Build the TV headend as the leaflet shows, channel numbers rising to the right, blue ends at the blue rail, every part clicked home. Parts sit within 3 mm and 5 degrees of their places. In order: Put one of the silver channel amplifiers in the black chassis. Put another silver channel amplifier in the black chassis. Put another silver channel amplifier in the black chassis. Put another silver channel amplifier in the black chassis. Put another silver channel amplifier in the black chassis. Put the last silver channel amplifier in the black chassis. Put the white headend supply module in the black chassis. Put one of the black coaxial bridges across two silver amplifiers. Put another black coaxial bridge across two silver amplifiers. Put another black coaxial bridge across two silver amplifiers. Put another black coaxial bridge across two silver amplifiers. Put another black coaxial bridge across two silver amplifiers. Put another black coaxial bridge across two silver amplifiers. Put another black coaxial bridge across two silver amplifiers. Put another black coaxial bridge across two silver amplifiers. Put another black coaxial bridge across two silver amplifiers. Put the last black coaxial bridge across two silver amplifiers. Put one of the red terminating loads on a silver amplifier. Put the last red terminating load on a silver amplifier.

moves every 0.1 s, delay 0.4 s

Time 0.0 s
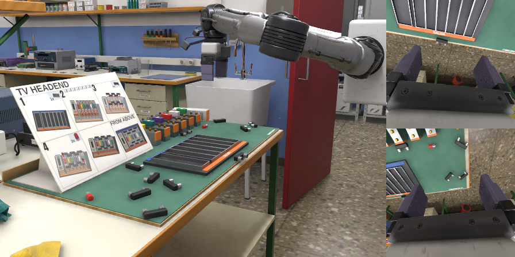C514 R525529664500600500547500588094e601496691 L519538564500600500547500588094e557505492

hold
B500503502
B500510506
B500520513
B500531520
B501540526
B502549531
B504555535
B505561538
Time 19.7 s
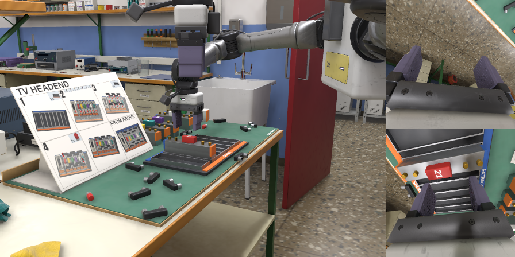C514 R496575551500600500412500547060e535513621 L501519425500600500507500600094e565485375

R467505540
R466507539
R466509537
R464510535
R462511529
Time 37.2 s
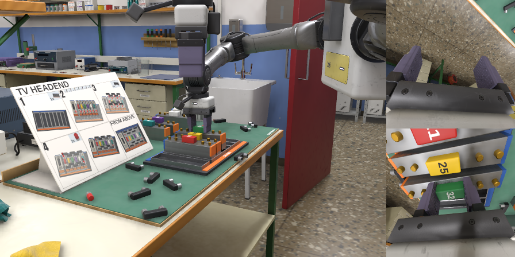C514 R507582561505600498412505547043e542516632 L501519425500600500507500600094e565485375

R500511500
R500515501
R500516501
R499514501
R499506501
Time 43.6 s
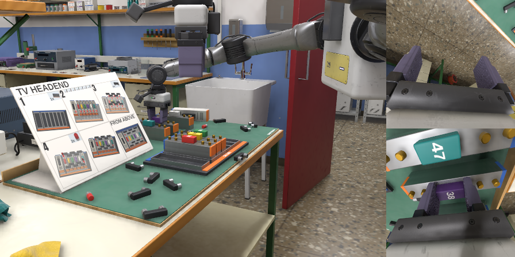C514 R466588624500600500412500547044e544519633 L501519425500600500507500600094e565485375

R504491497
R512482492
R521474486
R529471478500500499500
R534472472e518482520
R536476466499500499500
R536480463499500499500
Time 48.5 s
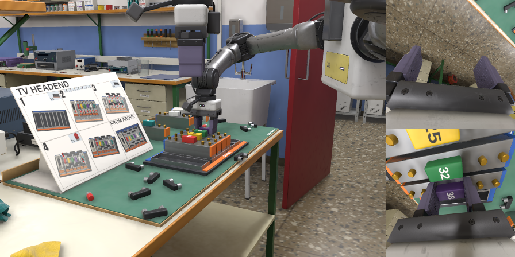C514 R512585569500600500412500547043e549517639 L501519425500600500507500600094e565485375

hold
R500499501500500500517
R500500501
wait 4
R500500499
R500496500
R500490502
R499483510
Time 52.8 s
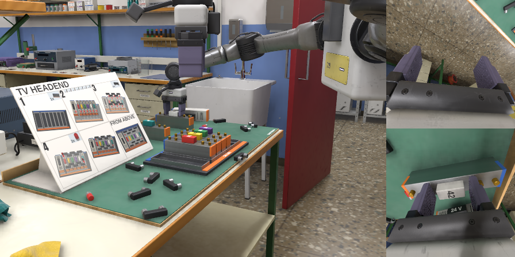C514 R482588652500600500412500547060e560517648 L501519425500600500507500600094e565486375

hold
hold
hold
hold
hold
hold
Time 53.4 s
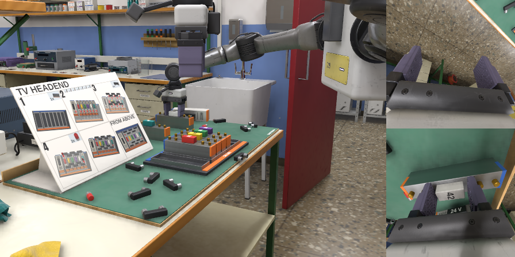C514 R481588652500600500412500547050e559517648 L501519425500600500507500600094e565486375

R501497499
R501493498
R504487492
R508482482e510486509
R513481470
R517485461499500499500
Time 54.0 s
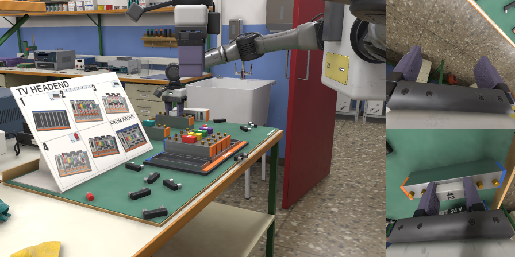C514 R482587652500600500412500547043e560517648 L501519425500600500507500600094e565486375

R520490456499500498500
R521492454
R520493455
R520494454499500499500e501496501
R521495454e498497499
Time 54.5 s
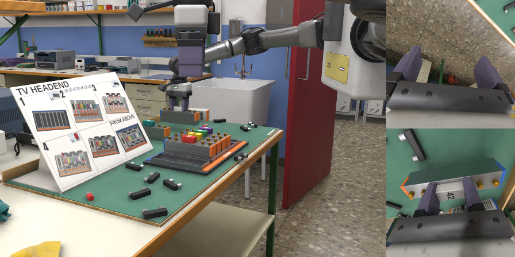C514 R487580640500600500412500547043e565511653 L501519425500600500507500600094e565486375

R521496454499500499500e495498497
R521498454
R520498454499500498500
R520499454
R520500455
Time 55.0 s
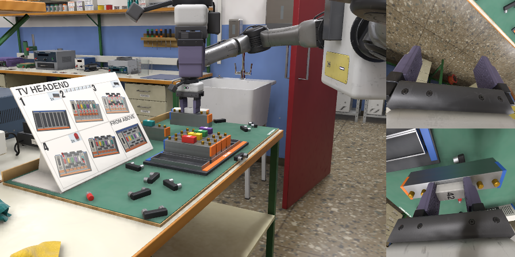C514 R500577613502600499412502547043e567510654 L501518425500600500507500600094e565485375

R520502457499500499500
R518505461e484505488
R513506471e486504489
R507505483e491502493
R503503493
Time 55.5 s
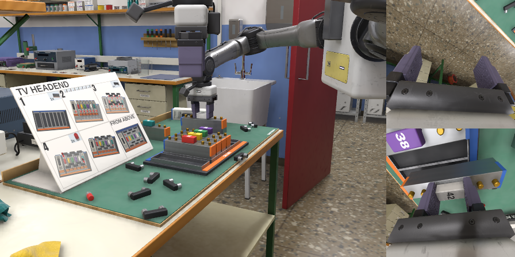C514 R511577591503600498412504547043e562511651 L501519425500600500507500600094e565485375

hold
hold
R500500501
R500503501500499499500
R499507501
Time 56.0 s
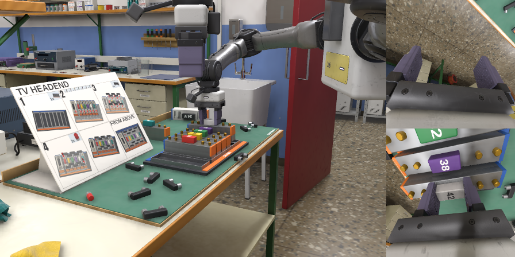C514 R517580578504600498412505547043e557513647 L501519425500600500507500600094e565486375

R498506501
R497503502
R498503501501500502500
R501505500502500504500
R501507500502500504500
R501509500
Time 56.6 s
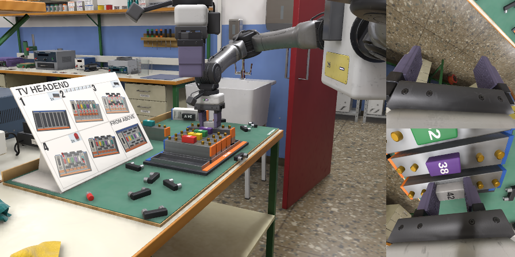C514 R517582578505600498412505546043e556514646 L501519425500600500507500600094e565485375

R501512500501500501500
R501516500
R501517500
R500514501
R500507501
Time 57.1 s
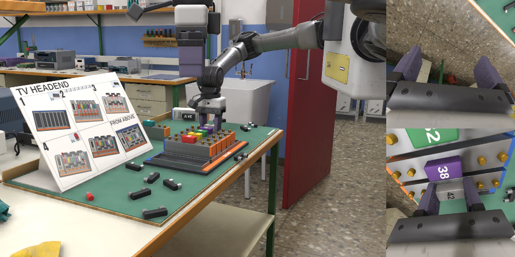C514 R517585578501600499412501547043e556516646 L501519425500600500507500600094e565485375

R500499501
R500497501
hold
hold
hold
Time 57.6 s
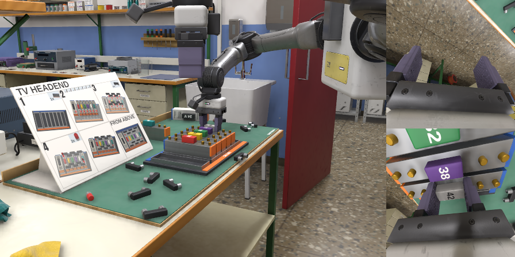C514 R517585578500600500412500547043e557516646 L501519425500600500507500600094e565486375

R500499501
hold
hold
hold
hold
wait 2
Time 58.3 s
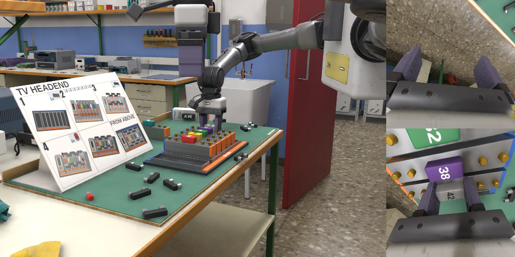C514 R517585578500600500412500547043e557516646 L501518425500600500507500600094e565485375

hold
R500499501500500500517
R500500501
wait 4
R500500499
R500496500
R499490500
R493482504
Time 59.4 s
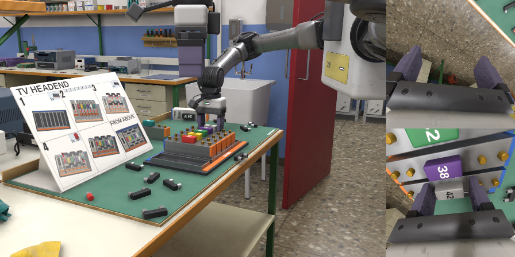C514 R517585578500600500412500547060e557516646 L501519425500600500507500600094e565485375

R485475509
R473475516
R463482521
R456491524
R454498525e487496490
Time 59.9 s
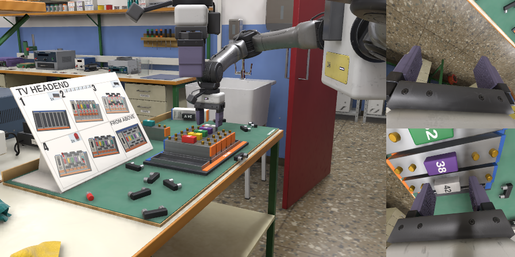C514 R515579579500600500412500547060e557514647 L501519425500600500507500600094e565485375

R453503526
R453505527
R454508527
R454511527
R454512526
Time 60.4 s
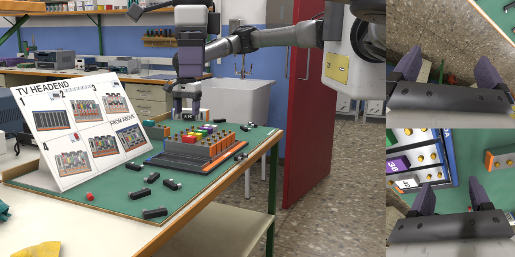C514 R493573591500600500412501547060e554510645 L501519425500600500507500600094e565486375

R456512524e477507471
R465510520
R475507514
R487506507
R496503502
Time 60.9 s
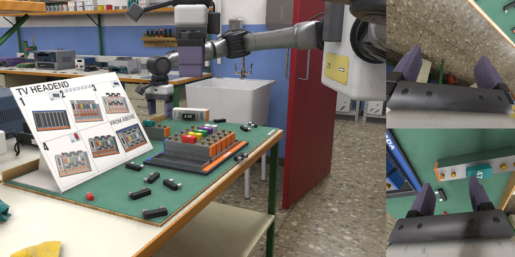C514 R469578605501600499412501547060e544514635 L501519425500600500507500600094e565486375

hold
hold
R499507501501501500500
R498513501
R499518500
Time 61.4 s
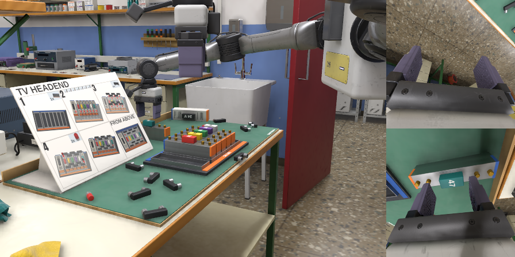C514 R459580610500600499412500547060e538516625 L501519425500600500507500600094e565485375

R500517500
R500511500
hold
hold
hold
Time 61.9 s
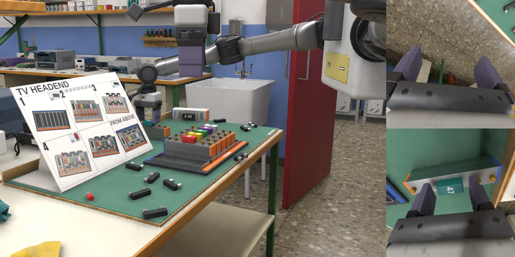C514 R459586610500600500412500548060e537518623 L501519425500600500507500600094e565485375

R500500500500500500473
hold
R500500500
hold
hold
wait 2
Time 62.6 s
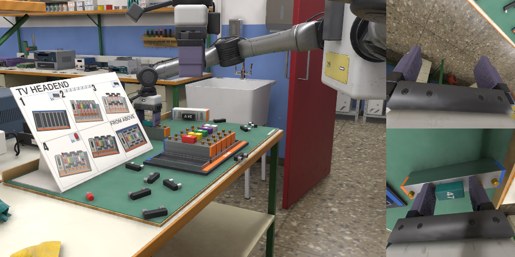C514 R459588610500600500412500547060e537520622 L501519425500600500507500600094e565485375

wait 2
R500496500
R502489500
R507476498
R514466497e511478523
R526464494
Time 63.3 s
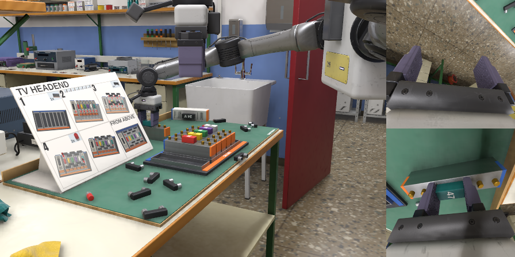C514 R459588610500600500412500547043e537520622 L501519425500600500507500600094e565485375

R538468491499500499500
R546477488499500498500
R550484487
R551491486499500498500e528492526
R552495485e526494522
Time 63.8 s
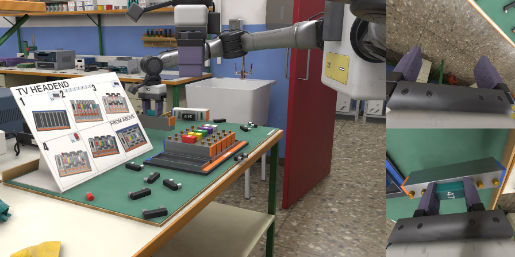C514 R465575609500600501412499547043e542512632 L501519425500600500507500600094e565486375

R552499483e526498520
R552504482499500498500e524502517
R551509481e520504513
R547513479499499498500e515506509
R539518478e508509504
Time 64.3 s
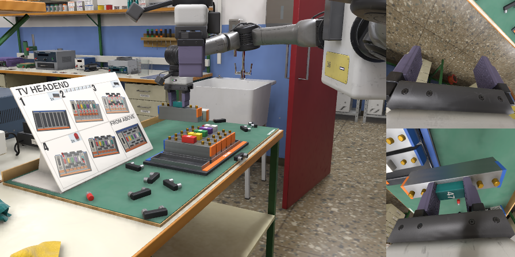C514 R492568602502600500412502548043e557507648 L501519425500600500507500600094e565485375

R529521478499500499500e500509499
R516518484
R507512491
R502505496
hold
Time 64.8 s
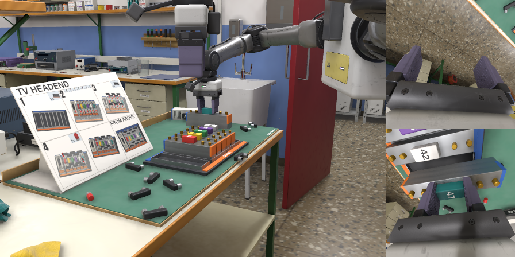C514 R517574592504600499412504547043e566510654 L501519425500600500507500600094e565485375

hold
hold
R499503501500500499500
R498507502
R497506502
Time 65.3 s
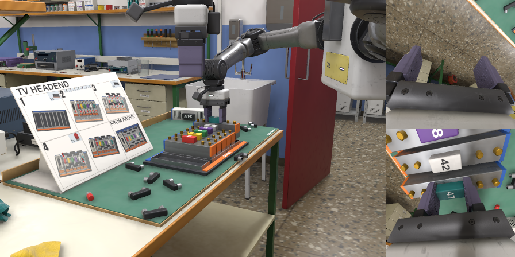C514 R522579587504600498412505547043e565513653 L501519425500600500507500600094e565486375

R497503502
R499503501501500502500
R500505500502500504500
R501507500502500504500
R501509500
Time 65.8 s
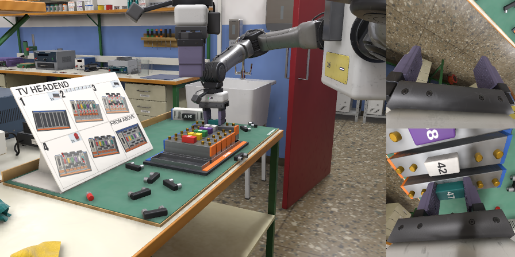C514 R521582587505600498412506547043e565514652 L501519425500600500507500600094e565486375

R500511500501500501500
R500515501
R500516501
R500514501
R499507501
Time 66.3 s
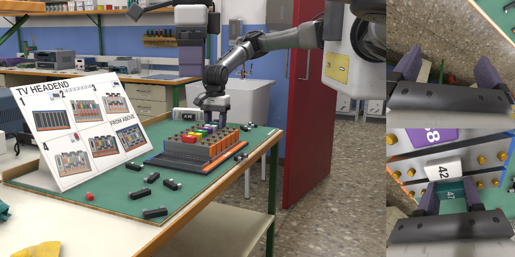C514 R522584587501600500412501547043e565515652 L501519425500600500507500600094e565486375

R499499501
R499497501
hold
hold
hold
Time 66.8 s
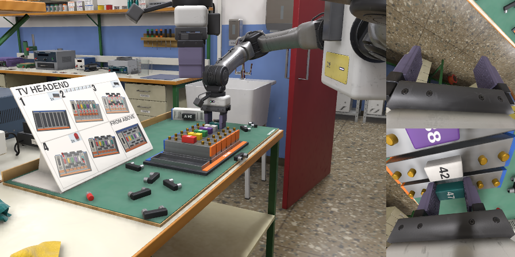C514 R522585587501600500412501547043e565515652 L501519425500600500507500600094e565486375

R499499501
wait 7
R499499500500500500520
R499500500
hold
hold
R501500500
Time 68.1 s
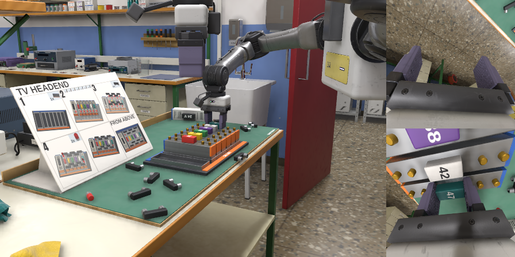C514 R522585587501600500412501547043e565515652 L501519425500600500507500600094e565486375

hold
hold
R500497501
R500491503500501500500
R499486510500504500500
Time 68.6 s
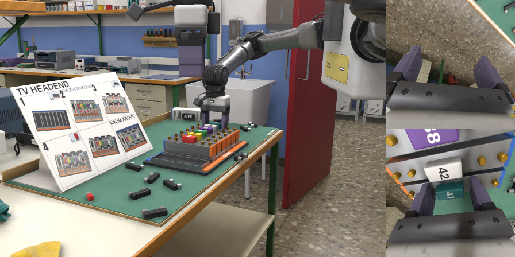C514 R522585587501600500412501547063e565515652 L501519425500600500507500600094e565486375

R498484520500508500500
R499487531500513500500
R499493540500516500500
R498498544500518500500
R498501545501518500500
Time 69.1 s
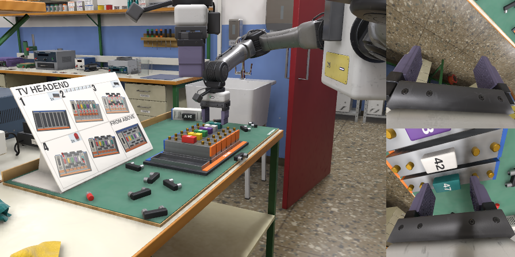C514 R521580590501600500414501551063e567514653 L501519425500600500507500600094e565486375

R498502545501518500500
R498503545500517500500
R498503545500518500500e520495507
R498503545500518500500e518494506
R498504545500518500500
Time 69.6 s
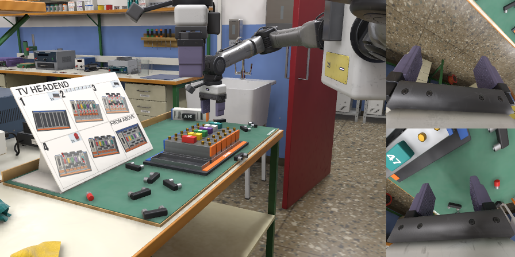C514 R520578612501600500433500575063e580511661 L501519425500600500507500600094e565486375

R498504545501517500500
R498504544501517500500
R498505544500518501500
R498505545500518501500
R499505545501518500500
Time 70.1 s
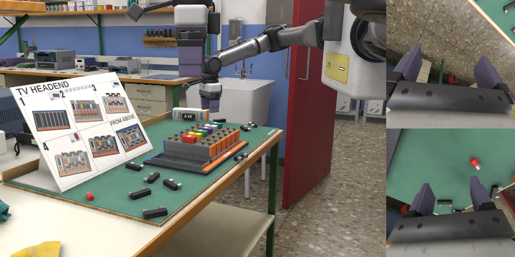C514 R519580636501600500462501592063e590509664 L501519425500600500507500600094e565486375

R498505544501517500500
R498506544500517500500
R498506544500517500500
R498505542501517500500e492500498
R498504534501514501500
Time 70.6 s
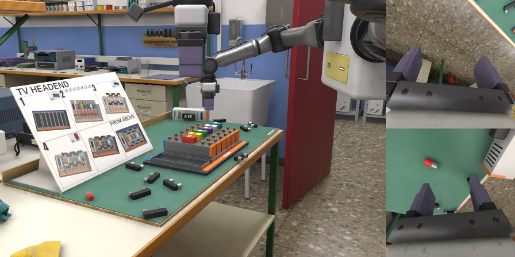C514 R517582660501600500494500600063e594509665 L501519425500600500507500600094e565486375

R498502523500509501500
R500502512500505500500
hold
hold
R500500500500500500503
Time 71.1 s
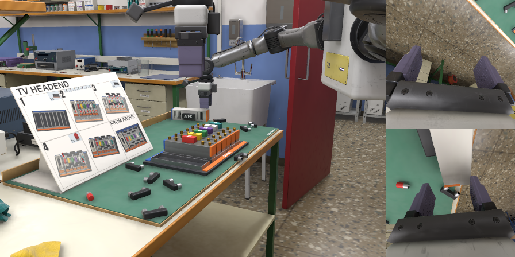C514 R516585682500600500523500597063e591510664 L501519425500600500507500600094e565486375

R500502500
R500503500
R499505500501499500500
R499507500
R500515500
R500523500
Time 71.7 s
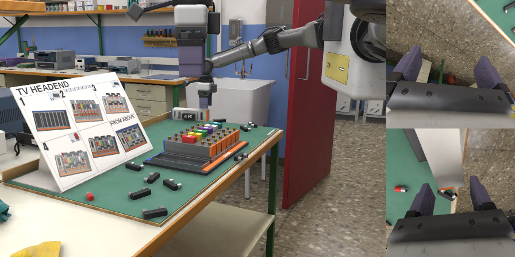C514 R516586683500600500526500597066e590511664 L501519425500600500507500600094e565486375

R500524500
R500520500
R500511500
R500504500
hold
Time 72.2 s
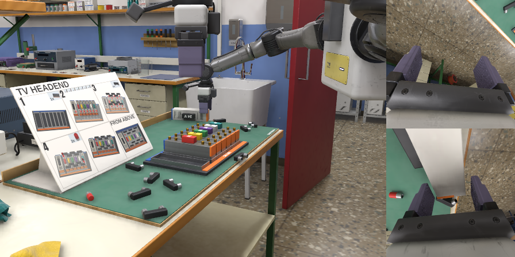C514 R516592684500600500525500597066e588513663 L501519425500600500507500600094e565486375

hold
R500500500500500500473
hold
hold
hold
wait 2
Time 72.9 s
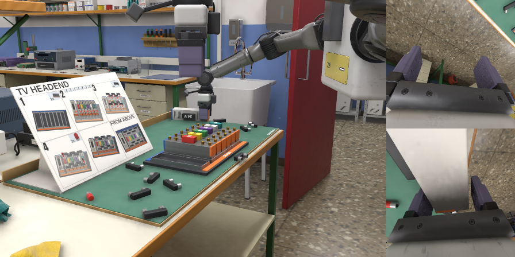C514 R516598683500600500525500597066e586516662 L501519425500600500507500600094e565486375

hold
hold
R500498500
R500494500
R500485500
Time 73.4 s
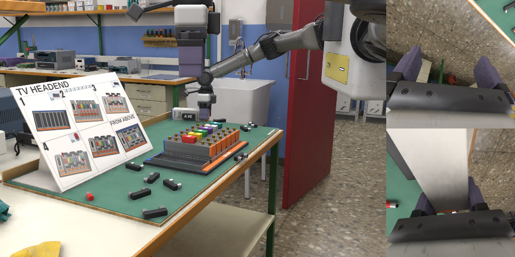C514 R516598683500600500525500597050e586516662 L501519425500600500507500600094e565486375

R499474501
R498470502
R499473501
R499483500
R499492500
hold
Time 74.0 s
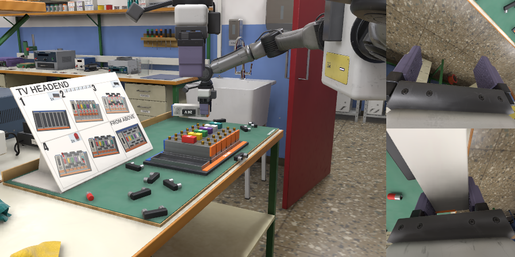C514 R516591683501600500525499597050e588514663 L501519425500600500507500600094e565486375

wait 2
R499498501501500502500
B500501496
R499498501500500502500 B501503485
B503506469
B504509454
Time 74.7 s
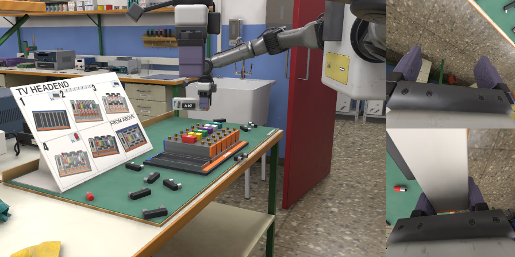C514 R516585683501600500525499597050e590511664 L501519425500600500507500600094e565486375

B505512442
B505514433
B505516429
B504516431
B502515436
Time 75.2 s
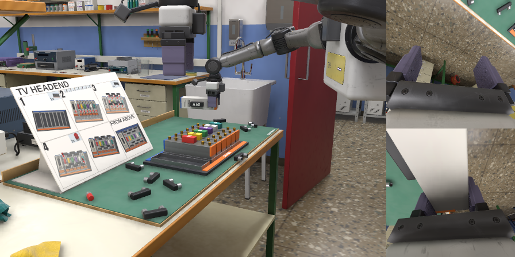C514 R529585689500600500533500594050e602511664 L493519433500600500515500599094e552486378

B501512445
B501509457
B501506473
B500503488
hold
